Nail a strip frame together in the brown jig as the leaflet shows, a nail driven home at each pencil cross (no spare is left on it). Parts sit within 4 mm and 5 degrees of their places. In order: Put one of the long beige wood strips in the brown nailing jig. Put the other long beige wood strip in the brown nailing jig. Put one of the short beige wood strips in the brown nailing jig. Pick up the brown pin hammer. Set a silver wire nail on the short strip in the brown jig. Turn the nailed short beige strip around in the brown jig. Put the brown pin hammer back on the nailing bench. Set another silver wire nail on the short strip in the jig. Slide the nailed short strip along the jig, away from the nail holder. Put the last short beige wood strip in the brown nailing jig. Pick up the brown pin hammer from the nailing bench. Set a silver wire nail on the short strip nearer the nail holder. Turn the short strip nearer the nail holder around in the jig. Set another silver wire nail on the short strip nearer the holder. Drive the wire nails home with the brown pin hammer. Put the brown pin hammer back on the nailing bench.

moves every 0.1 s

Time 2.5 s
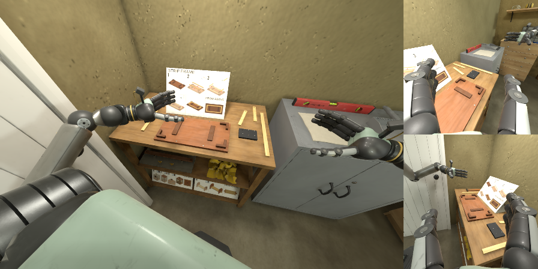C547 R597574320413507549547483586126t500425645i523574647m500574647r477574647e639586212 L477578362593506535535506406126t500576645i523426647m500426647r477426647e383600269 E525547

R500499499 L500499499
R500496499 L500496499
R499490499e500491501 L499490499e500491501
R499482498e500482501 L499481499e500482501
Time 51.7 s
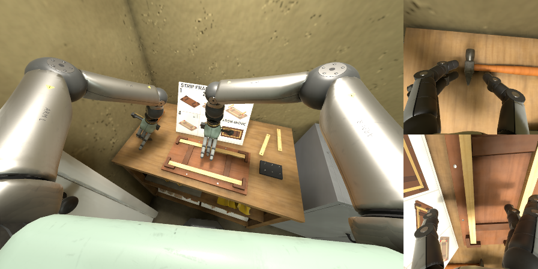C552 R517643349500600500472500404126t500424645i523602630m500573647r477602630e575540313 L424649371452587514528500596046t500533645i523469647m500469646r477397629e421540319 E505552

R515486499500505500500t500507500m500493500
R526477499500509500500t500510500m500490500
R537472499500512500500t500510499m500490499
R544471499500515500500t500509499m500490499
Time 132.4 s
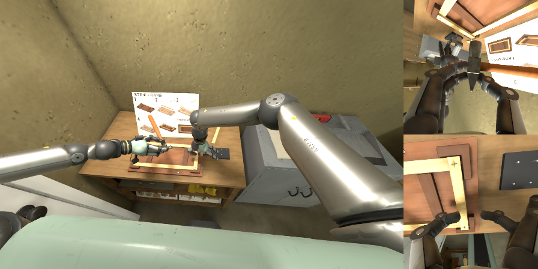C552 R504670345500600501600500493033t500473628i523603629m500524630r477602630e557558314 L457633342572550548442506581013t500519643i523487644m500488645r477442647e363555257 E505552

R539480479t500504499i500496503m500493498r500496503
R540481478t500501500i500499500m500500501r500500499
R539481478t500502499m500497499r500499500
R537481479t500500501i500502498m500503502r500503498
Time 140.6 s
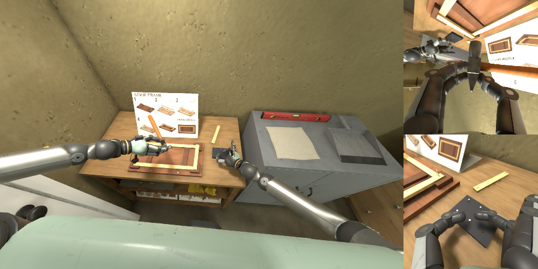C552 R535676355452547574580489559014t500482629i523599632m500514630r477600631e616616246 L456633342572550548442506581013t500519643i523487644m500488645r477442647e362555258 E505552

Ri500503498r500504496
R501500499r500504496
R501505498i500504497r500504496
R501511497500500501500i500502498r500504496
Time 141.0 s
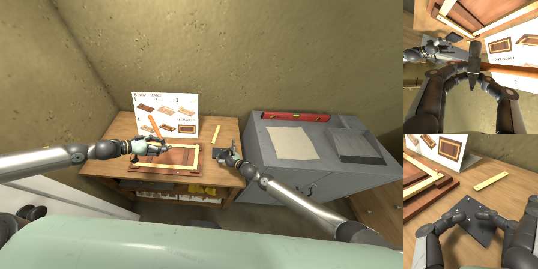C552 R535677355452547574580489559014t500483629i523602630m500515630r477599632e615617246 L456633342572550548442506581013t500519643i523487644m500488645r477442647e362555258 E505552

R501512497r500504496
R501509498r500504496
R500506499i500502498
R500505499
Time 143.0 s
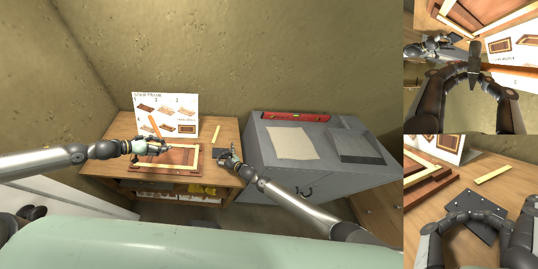C552 R535683355452546574580490559000t500490629i523600631m500506631r477598633e613618246 L456633342572550548442506581013t500519643i523487644m500488645r477442647e362555258 E505552

Rt500504500
Rt500500499i500502498m500497498
Rt500502497i500499500m500494496r500502498
Rt500503497i500497502m500493496r500499501
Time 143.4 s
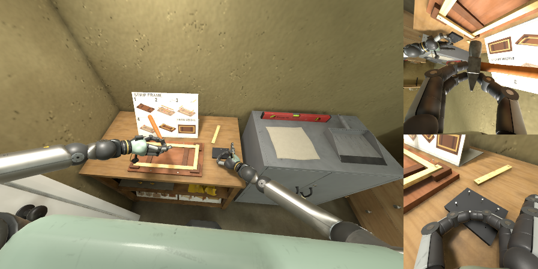C552 R535683355452546574580490559000t500491629i523599632m500505630r477598633e613618246 L456633342572550548442506581013t500519643i523487644m500488645r477442647e362555258 E505552

Rt500505497i500496503m500492496r500498502
Ri500503498r500503498
Ri500503498r500503498
Ri500503498
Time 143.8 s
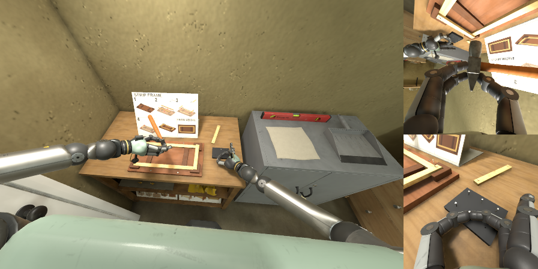C552 R535683355452546574580490559000t500491629i523595636m500504631r477597634e613618246 L456633342572550548442506581013t500519643i523487644m500488645r477442647e362555258 E505552

Ri500503498r500503498
Ri500503498
Rr500503498
hold
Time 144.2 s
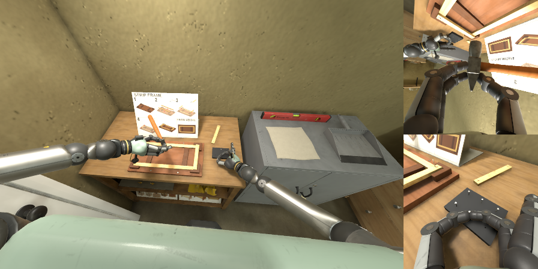C552 R535683355452546574580490559000t500491629i523598633m500504631r477600632e613618246 L456633342572550548442506581013t500519643i523487644m500488645r477442647e362555258 E505552

hold
hold
hold
R500496500
R500492499
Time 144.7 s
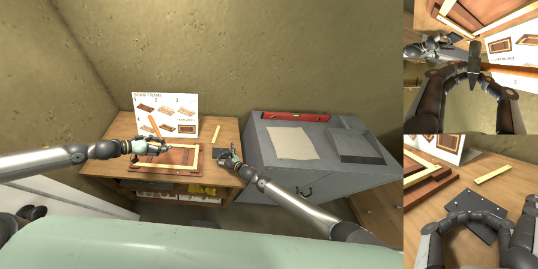C552 R535683355452547574580490559000t500491629i523599633m500504631r477601630e613618246 L456633342572550548442506581013t500519643i523487644m500488645r477442647e362555258 E505552

R500489500
R501489499
R501486499
R501486498
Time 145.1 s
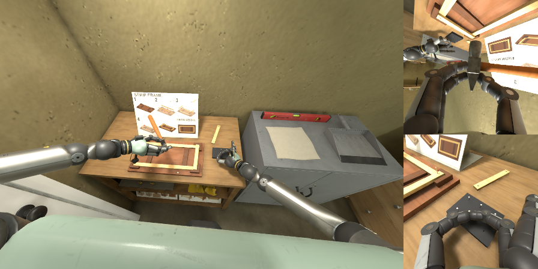C552 R535678355452546574580490559000t500491629i523599633m500504631r477601630e615617245 L456633342572550548442506581013t500519643i523487644m500488645r477442647e362555258 E505552

R501490499i500503498r500502498
hold
Rr500502498
Ri500503498
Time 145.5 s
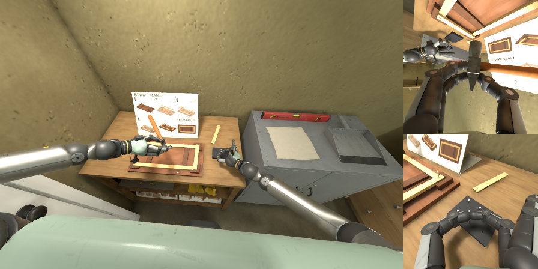C552 R535675355452547574580490559000t500491629i523600632m500504631r477603629e616616245 L456633342572550548442506581013t500519643i523487644m500488645r477442647e362555258 E505552

R499498498i500503498e501499503
R493494493500503501500e499501498
R486491486500505501500i500502498
R475490478500507502500i500503498
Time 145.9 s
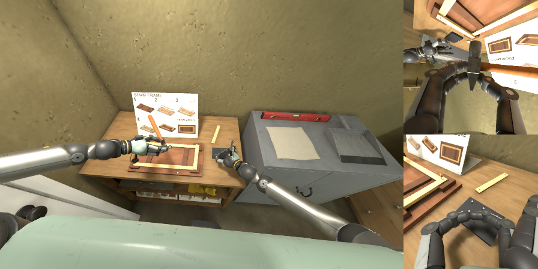C552 R531674352454546576582491556000t500491629i523602630m500504631r477603628e615617243 L456633342572550548442506581013t500519643i523487644m500488645r477442647e362555258 E505552

R468489474501509502500i500503498
R464490472501509502500
R463493471501509502500i500500499
R462496471501509502500i500501499e463521483
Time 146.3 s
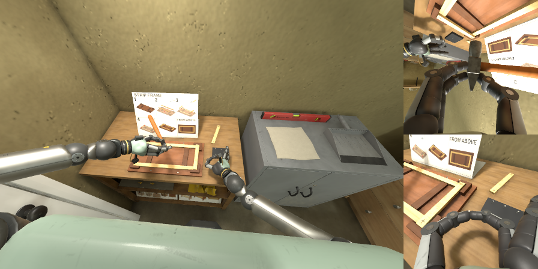C552 R517670341462544582589493545000t500491629i523604628m500504631r477603628e604625235 L456633342572550548442506581013t500519643i523487644m500488645r477442647e363555258 E505552

R463498471501508502500i500503497
R465501471502507502500i500503497
R469503473502507501500i500502497
R476505478502506501500i500502498
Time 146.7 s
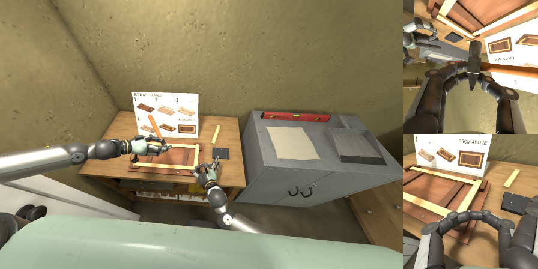C552 R502670329471542586594495535000t500491629i523604628m500504631r477603628e588632227 L456633342572550548442506581013t500519643i523487644m500488645r477442647e363555258 E505552

R484505485501504501500
R493503492i500503497
R499501497
hold
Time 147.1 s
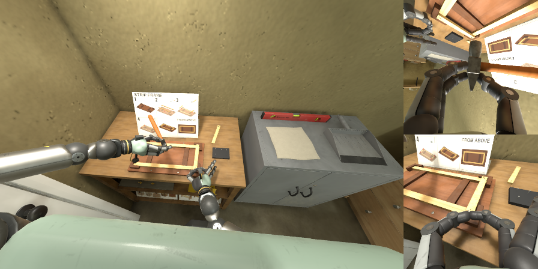C552 R498672326473541587595495531000t500491629i523606626m500504631r477603628e582634224 L457633342572550548442506581013t500519643i523487644m500488645r477442647e363555258 E505552

Ri500499501
Ri500498502
R500500502501500500500
R498501509
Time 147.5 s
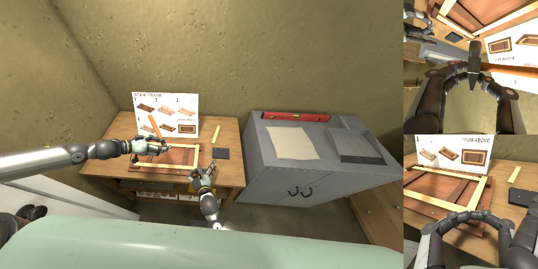C552 R498672326473541587595495531000t500491629i523605627m500504631r477603628e581634225 L457633342572550548442506581013t500519643i523487644m500488645r477442647e363555258 E505552

R496503513e493501513
R496507512
R498508508
R500506502
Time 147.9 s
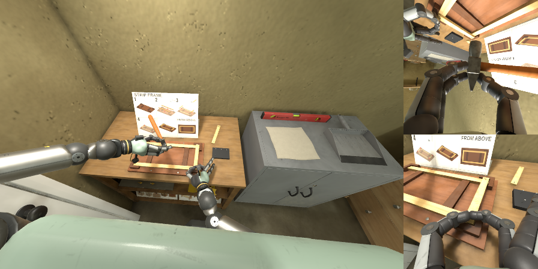C552 R496675331474540588595495531000t500491629i523604628m500504631r477603628e579634228 L457633342572550548442506581013t500519643i523487644m500488645r477442647e363555258 E505552

R501504499501500500500
R501503498
hold
R501499499501500501500
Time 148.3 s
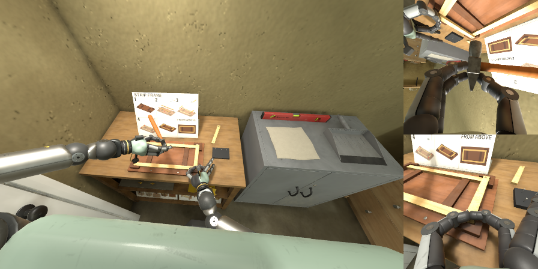C552 R496676331474540588595495531000t500491629i523604628m500504631r477603628e578634229 L457633342572550548442506581013t500519643i523487644m500488645r477442647e363555258 E505552

R501498499503500502500
R501498499507500503500
R501499499509500504500
R501499498509500505500
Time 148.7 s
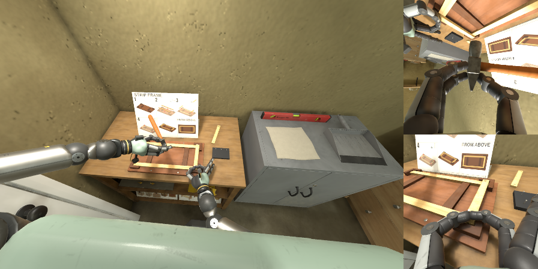C552 R496676331472531591595496531000t500491629i523604628m500504631r477603628e578634228 L457633342572550548442506581013t500519643i523487644m500488645r477442647e363555258 E505552

R501499498510500506500
R501500499510500506500
R501500499510499505500
R501499499509500504500
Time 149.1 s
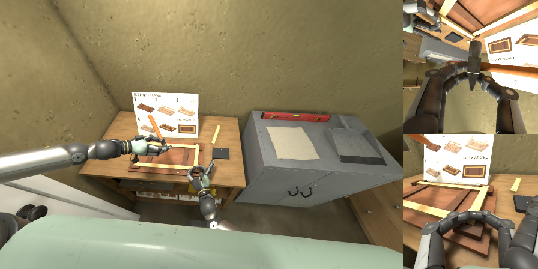C552 R496676331470515594595499531000t500491629i523604628m500504631r477603628e577635227 L457633342572550548442506581013t500519643i523487644m500488645r477442647e363555258 E505552

R500500499507500504500
R500501499505500503500
R501502499
hold
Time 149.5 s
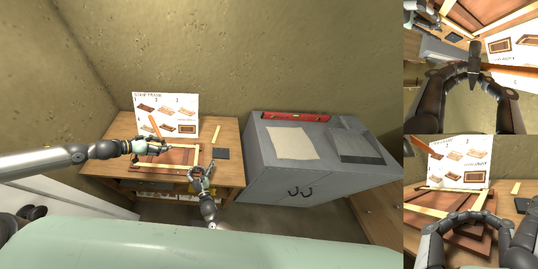C552 R496676331469507595595501531000t500491629i523604628m500504631r477603628e574635227 L457633342572550548442506581013t500519643i523487644m500488645r477442647e363555258 E505552

hold
L511497496
L522496493500501500500
L533498488500502500500
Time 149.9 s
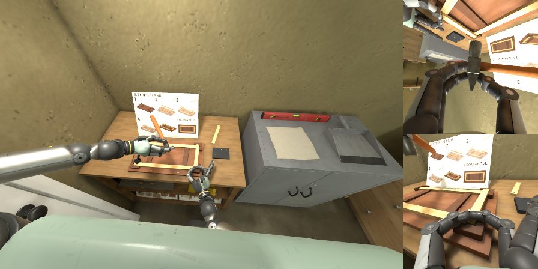C552 R496676331469507595595501531000t500491629i523604628m500504631r477603628e574635227 L461633341573550547443506582013t500519643i523487644m500488645r477442647e364555260 E505552

L539500482499502499500
L541504477
R501499499 L540507474e510509524
L537511473501500501500
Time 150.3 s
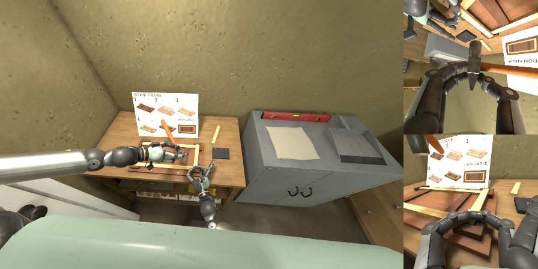C552 R496676331469507595595501531000t500491629i523604628m500504631r477603628e574635227 L478635332574549545444508583013t500519643i523487644m500488645r477442647e367559269 E505552

L532512476502499501500
L523514481502498501500
L514512486
L507506492
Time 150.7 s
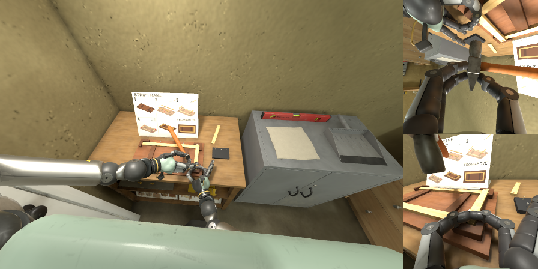C552 R495676331469507595595501531000t500491629i523604628m500504631r477603628e574635227 L488641325573549548442506582013t500519643i523487644m500488645r477442647e371566277 E505552

hold
hold
hold
L494503497501500500500
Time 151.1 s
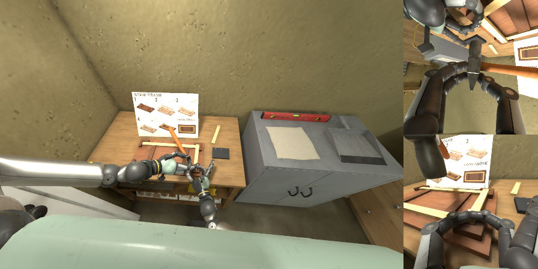C552 R496676331469507595595501531000t500491629i523604628m500504631r477603628e574635227 L488641324573549548442506582013t500519643i523487644m500488645r477442647e372566277 E505552

L488508495502499499500
L486510494502499498500
L488509495e496505488
L494505497501500499500e496504490
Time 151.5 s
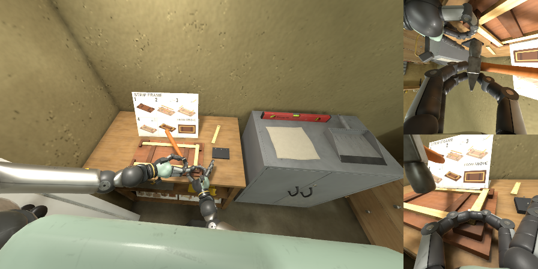C552 R496676331469507595595501531000t500491629i523604628m500504631r477603628e574635227 L483645323573547549442506581013t500519643i523487644m500488645r477442647e370568273 E505552

L498501498501500500500e499502496
hold
hold
hold
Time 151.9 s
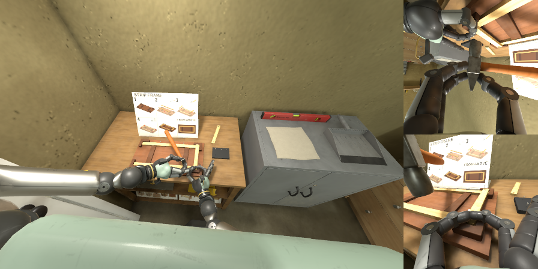C552 R496676331469507595595501531000t500491629i523604628m500504631r477603628e574635227 L482646322573546550442505581013t500519643i523487644m500488645r477442647e369568272 E505552

hold
R501498499498500500500
R501496498496500499500
R502497498494500498500e509499503
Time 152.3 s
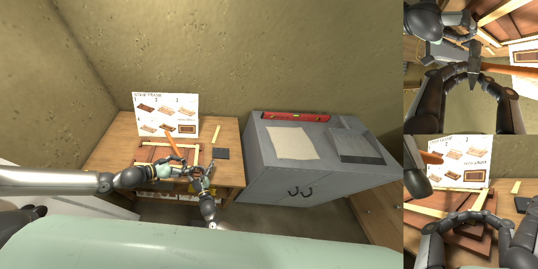C552 R496676331469510595595501531000t500491629i523604628m500504631r477603628e575635227 L482646322573546550442505581013t500519643i523487644m500488645r477442647e370568272 E505552

R502498498493500497500
R502498498492500497500
R501498497492499498500
R502499497493499498500
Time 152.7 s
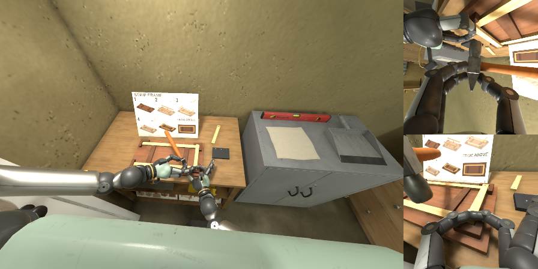C552 R496675331469522593595501531000t500491629i523604628m500504631r477603628e579634227 L482646322573546550442505581013t500519643i523487644m500488645r477442647e369568272 E505552

R501500498495500498500
R501501498497500499500
R501502499
R501502499
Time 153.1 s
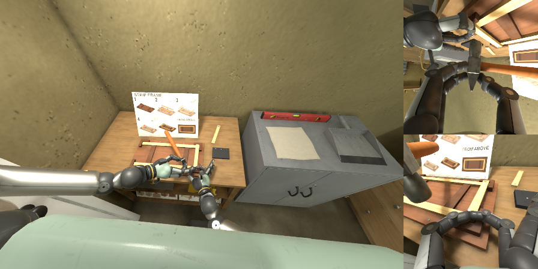C552 R496676330470527591595501531000t500491629i523604628m500504631r477603628e580634227 L482646323573546550442505581013t500519643i523487644m500488645r477442647e369568272 E505552

hold
hold
hold
R501500500
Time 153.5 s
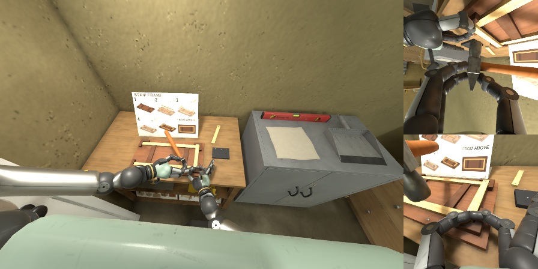C552 R496676330470528591595501531000t500491629i523604628m500504631r477603628e580634227 L482646323573546550442505581013t500519643i523487644m500488645r477442647e369568272 E505552

R501500501
R500500501
R500499501
R500499501
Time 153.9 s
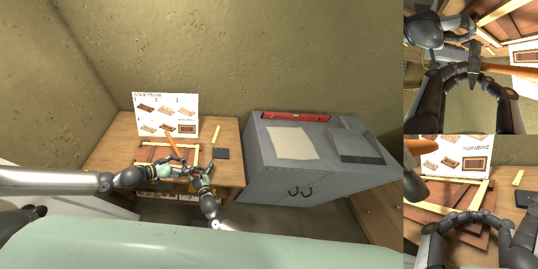C552 R496677331470528591595501531000t500491629i523604628m500504631r477603628e579634228 L482646323573546550442505581013t500519643i523487644m500488645r477442647e369568272 E505552

hold
hold
hold
R501500499502500501500
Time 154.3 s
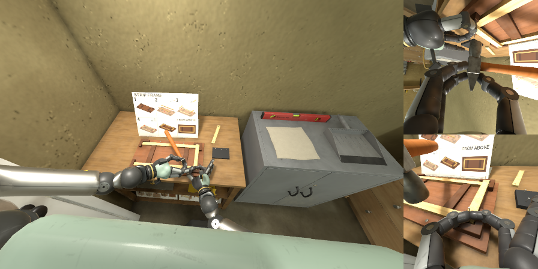C552 R496677331470528591595501531000t500491629i523604628m500504631r477603628e579634228 L482646323573546550442505581013t500519643i523487644m500488645r477442647e369568272 E505552

R501500499504500501500
R500500499505500501500
R500500499505500502500
R501500499505500502500
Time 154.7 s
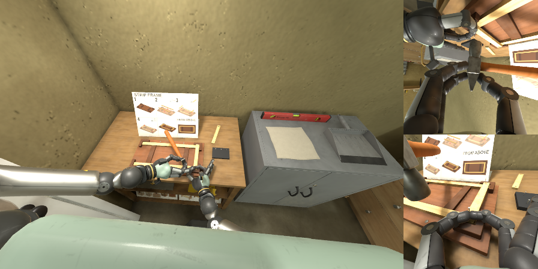C552 R496677331469521593595501532000t500491629i523604628m500504631r477603628e578634228 L482646323573546550442505581013t500519643i523487644m500488645r477442647e369568272 E505552

R502499499505500501500
R501499499505500501500
R500500499505500502500
R500500499505500502500
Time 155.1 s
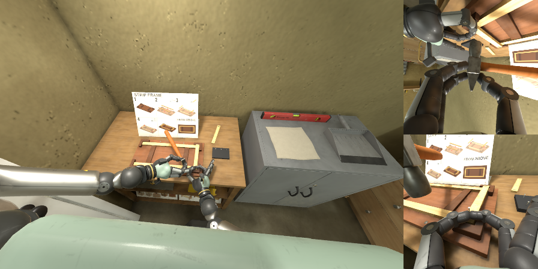C552 R496677331469513594595500532000t500491629i523604628m500504631r477603628e576635228 L482646323573546550442505581013t500519643i523487644m500488645r477442647e369568272 E505552

R501499499505500501500
hold
hold
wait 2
R501500500
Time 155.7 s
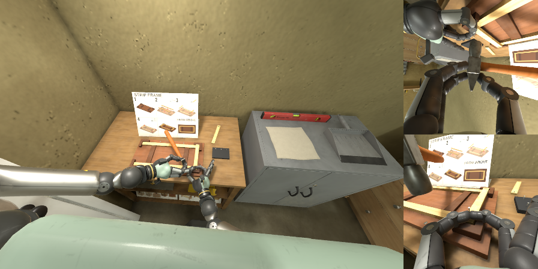C552 R496677331469509594595500532000t500491629i523604628m500504631r477603628e575635228 L482646323573546550442505581013t500519643i523487644m500488645r477442647e369568272 E505552

hold
R502499500
hold
hold
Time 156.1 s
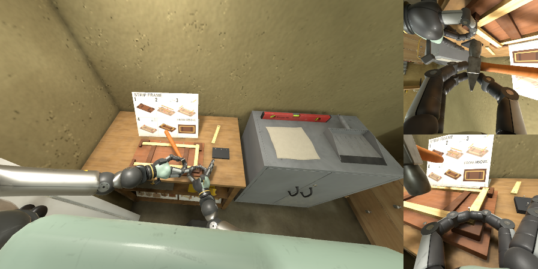C552 R496677332469509594595500532000t500491629i523604628m500504631r477603628e575635228 L482646323573546550442505581013t500519643i523487644m500488645r477442647e369568272 E505552

hold
Lr500513501
hold
Lr500513501
Lr500513500
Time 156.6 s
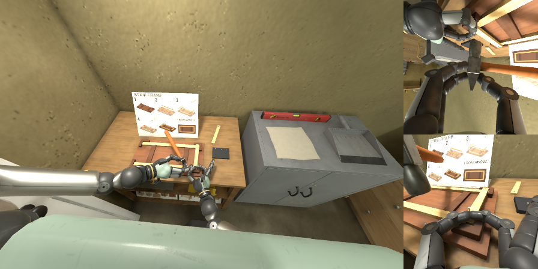C552 R496677332469509594595500532000t500491629i523604628m500504631r477603628e575635228 L482646323573546550442505581013t500519643i523487644m500488645r477455648e369568272 E505552

Lr500513499
Lr500511499
Lr500508499
hold
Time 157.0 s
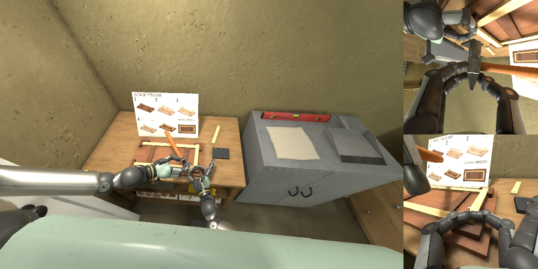C552 R496677332469509594595500532000t500491629i523604628m500504631r477603628e575635228 L482646323573546550442505581013t500519643i523487644m500488645r477467647e369568272 E505552

hold
R501498499
R501498499498500500500
R501498498496500499500
R501498498495500498500
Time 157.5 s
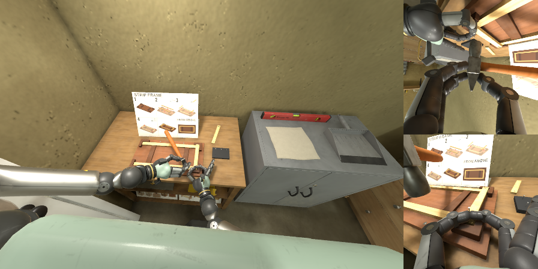C552 R496676332469512594595500532000t500491629i523604628m500504631r477603628e576635228 L482646323573546550442505581013t500519643i523487644m500488645r477469647e369568272 E505552

R501498498495500498500
R501499498496500499500
R501500498497500499500
R501501499498500499500
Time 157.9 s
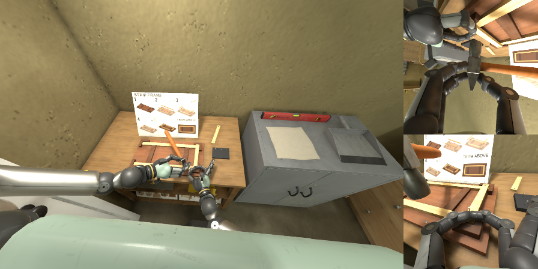C552 R496676331469519593595500532000t500491629i523604628m500504631r477603628e578634227 L482646323573546550442505581013t500519643i523487644m500488645r477469647e369568272 E505552

hold
hold
hold
L510504505
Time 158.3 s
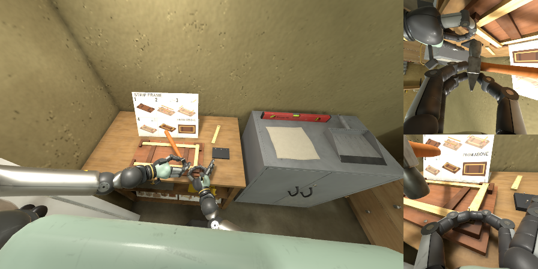C552 R496677331469520593595500532000t500491629i523604628m500504631r477603628e578634227 L482646323573546550442505581013t500519643i523487644m500488645r477469647e369568272 E505552

L520510511500501501500
L527514515499501502500
L528515516499501502500
L521513511
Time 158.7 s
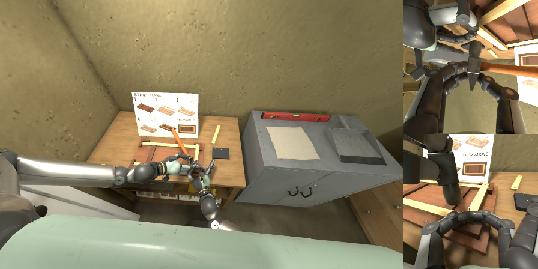C552 R496677331469520593595500532000t500491629i523604628m500504631r477603628e578634227 L492652329573548548443505582013t500519643i523487644m500488645r477469647e377574282 E505552

L511510505500500501500
L503508500500500501500
L500506498
L500504498
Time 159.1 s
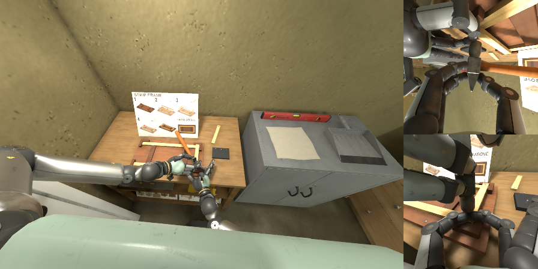C552 R496677331469520593595500532000t500491629i523604628m500504631r477603628e578634227 L495656330573549548443506582013t500519643i523487644m500488645r477469647e380577285 E505552

hold
hold
hold
hold
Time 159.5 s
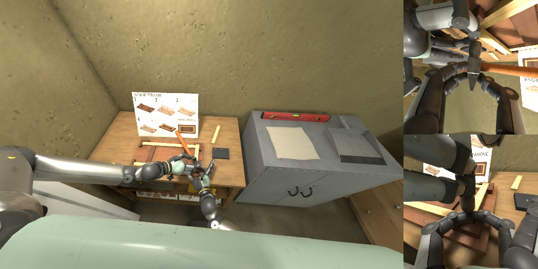C552 R496677331469520593595500532000t500491629i523604628m500504631r477603628e578634228 L495656331573549548443505582014t500519643i523487644m500488645r477469647e380578285 E505552

hold
hold
L502493500
L505483501
L508471504e498487504
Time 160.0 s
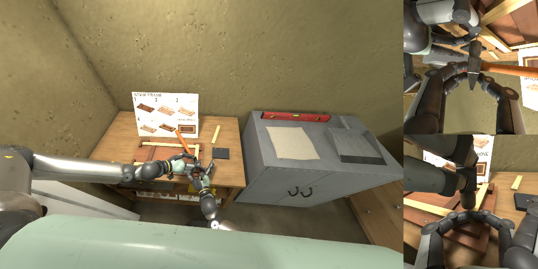C552 R496677331469520593595500532000t500491629i523604628m500504631r477603628e578634227 L496653331573549548443505582013t500519643i523487644m500488645r477469647e380576285 E505552

L509464504e497482505
L509463504
L509465503
L508472502
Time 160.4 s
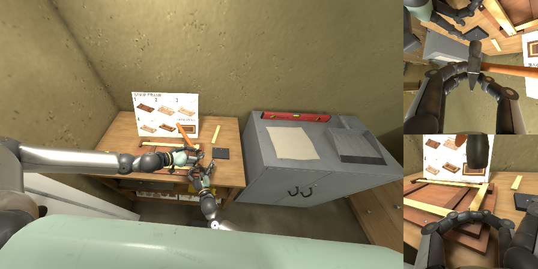C552 R496677331469520593595500532000t500491629i523604628m500504631r477603628e578634227 L499639333573549548443505582013t500519643i523487644m500488645r477469647e378569287 E505552

L506480502
L503490501
L501495500
hold
